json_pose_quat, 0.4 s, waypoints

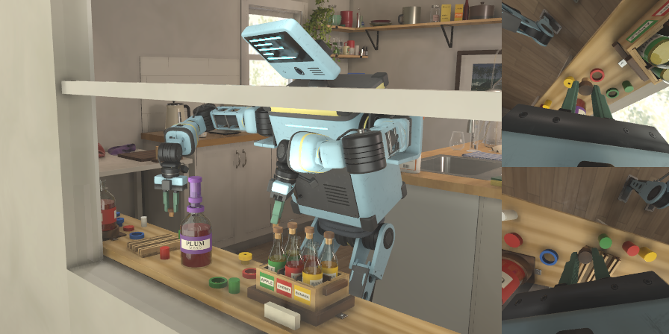R 335 -474 112, 0 -1 -100, -48 87 0, 25. L 313 22 170, 11 -18 -98, 88 48 1, 25. Base. Camera 1446 1042 599, -70 -69 -18, -71 71 0
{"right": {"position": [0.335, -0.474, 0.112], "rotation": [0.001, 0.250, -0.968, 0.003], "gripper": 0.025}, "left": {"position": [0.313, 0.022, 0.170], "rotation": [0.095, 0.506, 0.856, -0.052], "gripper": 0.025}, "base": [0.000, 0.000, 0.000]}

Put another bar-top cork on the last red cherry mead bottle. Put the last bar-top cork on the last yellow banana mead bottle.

{"right": {"position": [0.335, -0.475, 0.112], "rotation": [-0.002, 0.248, -0.969, 0.003], "gripper": 0.019}, "left": {"position": [0.313, 0.021, 0.170], "rotation": [0.090, 0.503, 0.858, -0.052], "gripper": 0.019}, "base": [-0.001, 0.052, -0.001]}
